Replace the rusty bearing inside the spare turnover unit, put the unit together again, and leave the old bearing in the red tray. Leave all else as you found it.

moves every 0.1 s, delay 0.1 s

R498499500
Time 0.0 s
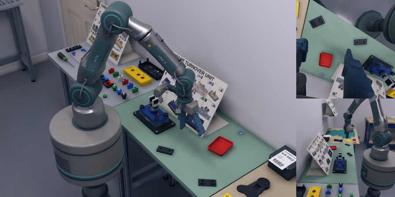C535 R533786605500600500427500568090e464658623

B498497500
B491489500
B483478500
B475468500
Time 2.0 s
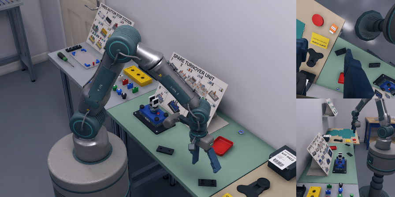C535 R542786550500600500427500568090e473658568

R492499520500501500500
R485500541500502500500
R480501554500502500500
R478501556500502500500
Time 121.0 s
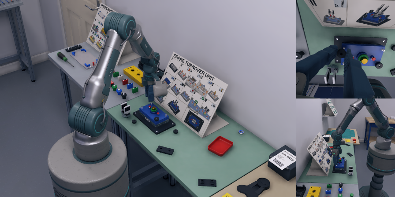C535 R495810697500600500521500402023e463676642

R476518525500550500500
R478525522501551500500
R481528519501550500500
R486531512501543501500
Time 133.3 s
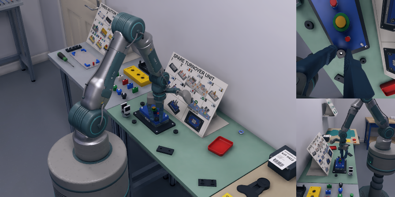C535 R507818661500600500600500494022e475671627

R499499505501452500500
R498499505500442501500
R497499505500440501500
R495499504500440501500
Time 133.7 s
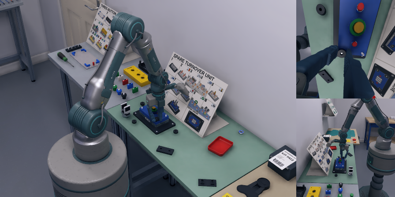C535 R506818663501600500581500559022e474671628

R494499503500440501500
R494499501500440501500
R494499500500440501500
R494499499500440501500
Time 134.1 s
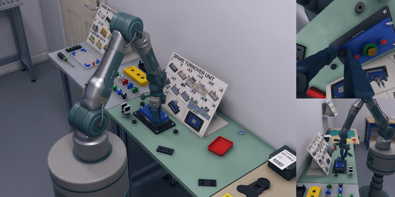C535 R504818664501600500504500600022e473671628

R494499497499440501500
R494499496499440501500
R495499495499441501500
R496499494499441501500
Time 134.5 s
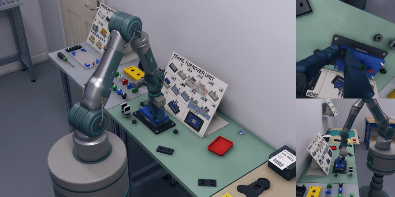C535 R502818663501600501424500565022e472670628

R498499494499440501500
R499499493499440500500
R500499493499441500500
R502499494499441500500
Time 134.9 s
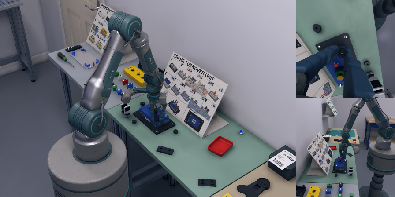C535 R501818661500600501402500482022e472670627

R503499494499440500500
R504499495499440499500
R505499496500440499500
R506499497500440499500
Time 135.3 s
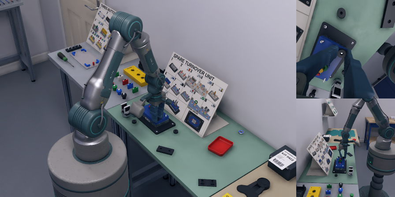C535 R502818659499600500453500412022e473670626

R506499499500440499500
R506499500500441499500
R505499501500445499500
R503499501501465499500
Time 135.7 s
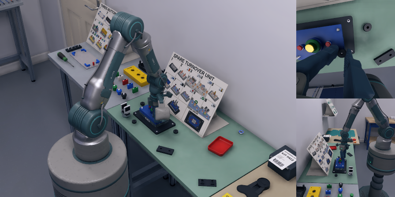C535 R505818659500600499539500408022e474670626

hold
hold
R500499500500500500500
hold
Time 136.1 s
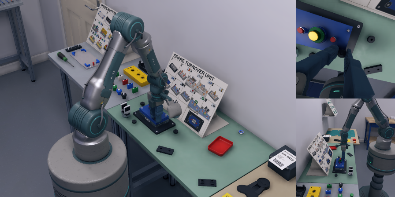C535 R505818659500600500557500418022e474670626

hold
R501499499501500500510
R501498498501500500507
R502494497
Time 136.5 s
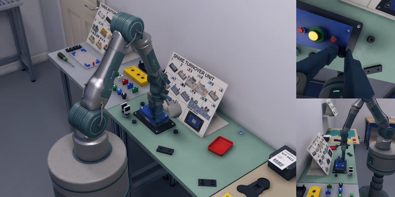C535 R506818659500600500557500418030e474670625

R501491496500505500500
R497492496500525500500
R493497496500547500500
R491499497500558500500
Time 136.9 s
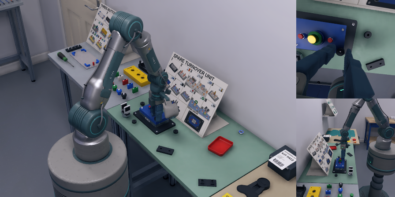C535 R505816658500600500524500403029e473668624

R491499499500560500500
R491499502500560500500
R492499503500560500500
R493499504500560500500
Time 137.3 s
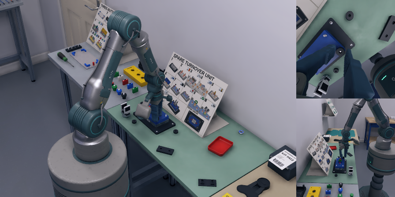C535 R501816658501600500439500421029e471668624

R494499506500559500500
R497499507500559501500
R500499507501560500500
R501499507501560500500
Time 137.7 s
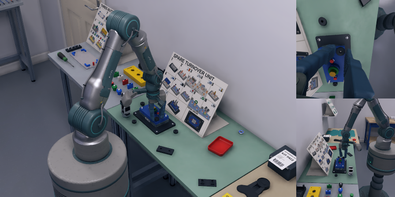C535 R500816661500600500400500498029e470668626

R501499506500560500500
R502499506500559500500
R504499506501559499500
R505499503501560499500
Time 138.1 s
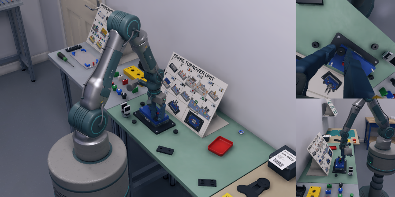C535 R502816664500600499436501577029e470669627

R506499502501560500500
R507499501500559500500
R507499499500559499500
R506500497500559499500
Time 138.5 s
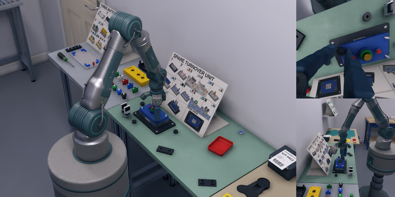C535 R505816665500600499520501598029e472670627

R506501496500560499500
R505502495500560499500
R504503494500559499500
R501503492500559499500
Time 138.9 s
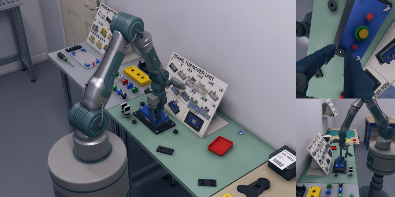C535 R507817663500600500589500546029e474671627

R500503492500555499500
R499501495500535499500
hold
R499499500499501500500
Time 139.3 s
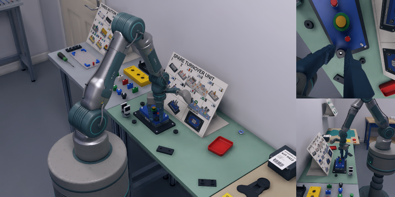C535 R507818661500600501600500493029e475671626

hold
hold
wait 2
R499498499500500500471
R498498500500496500500
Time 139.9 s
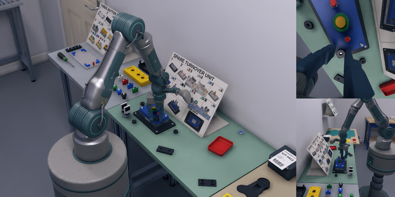C535 R507818661500600500600500494029e475671627

R498499502500475500500
R498499504500453500500
R497499504500442501500
R496499504501440501500
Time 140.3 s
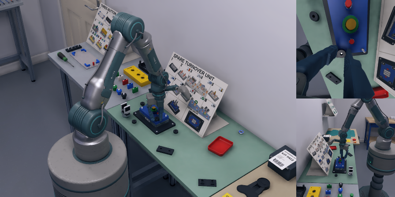C535 R506818663501600499592499540022e474671628

R495499503501440501500
R495499502500440501500
R494499501500440501500
R494499500500441501500
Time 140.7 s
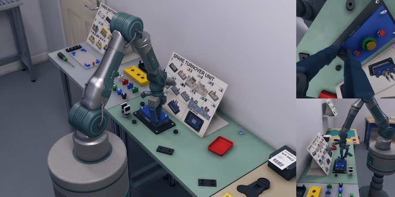C535 R504818664501600500525500597022e473671628

R494499498499441501500
R495499497499440501500
R495499496499440501500
R496499495499441501500
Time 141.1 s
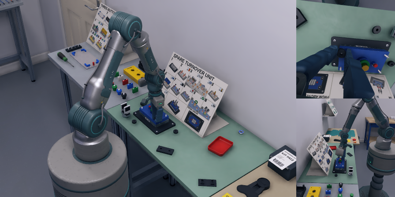C535 R502818664501600500440500580022e472670628

R497499495499441501500
R498499494500440500500
R500499494500440500500
R501499494499440500500
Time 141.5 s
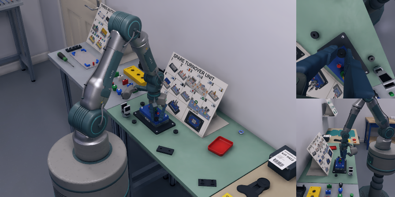C535 R501818661500600501400500504022e472670627

R502499494499440500500
R503499495499440500500
R504499496500441499500
R505499497500441499500
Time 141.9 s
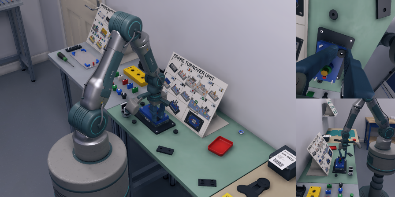C535 R502818659499600500435500424022e473669626

R505499498500440499500
R505499499500440499500
R505499500500440499500
R505499501500444499500
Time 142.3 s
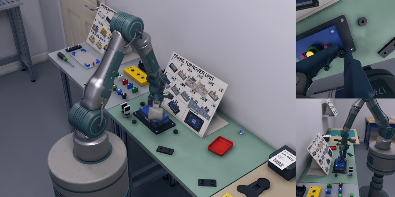C535 R504818659499600500518500402022e474670625

R503499501501465499500
hold
hold
hold
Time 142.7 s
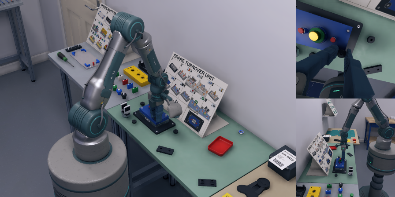C535 R506818659500600500557500418022e474670625

R500499499500500500510
R501499498500500500507
R501495497
R500491497500504500500
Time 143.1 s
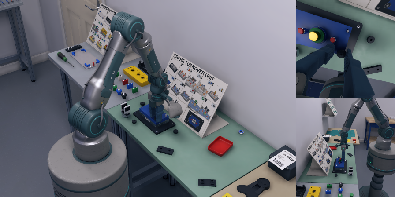C535 R506818659500600500557500418032e474670625

R497492496500525500500
R494497495499547500500
R492499497499558499500
R490499499500560499500
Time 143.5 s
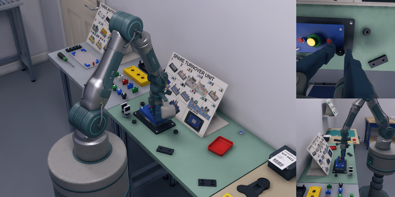C535 R505816657500600500514500401029e472668624

R490499501500560500500
R492499503500560500500
R494499505500560500500
R494499506500559500500
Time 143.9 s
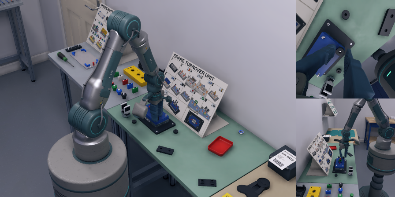C535 R501816658501600500431500428029e470668625

R497499507501559500500
R499499507501560500500
R501499507501560500500
R501499507501560500500
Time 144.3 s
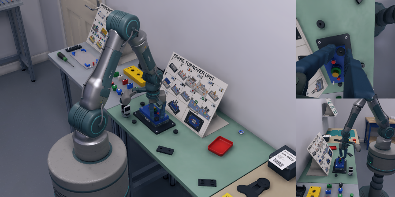C535 R500816662501600500400501509029e470668626

R502499506500559500500
R504499505500559500500
R506499504501560500500
R506499502501560499500
